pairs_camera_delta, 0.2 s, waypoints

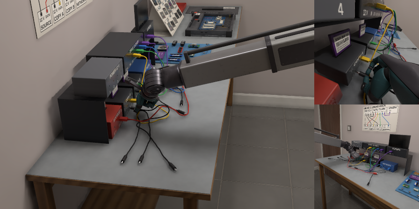R -79 24 1614, -41 78 47, 22 -41 88, 0, tips 18 39 105, 21 58 104, 7 32 69, -8 28 64, -17 31 55. Base. Camera 777, -4 -89 -46

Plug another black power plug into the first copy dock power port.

position x=+0 y=+0 z=+0 rotation rx=+0.0 ry=-0.1 rz=+0.0 thumb thumb_x=+1 thumb_y=+10 thumb_z=-6 index index_x=+1 index_y=-8 index_z=-5 middle middle_x=+0 middle_y=+0 middle_z=+0 ring ring_x=+0 ring_y=+0 ring_z=+0 little little_x=+0 little_y=+0 little_z=+1 | base forward=+0 left=+0 turn_left=+0.0
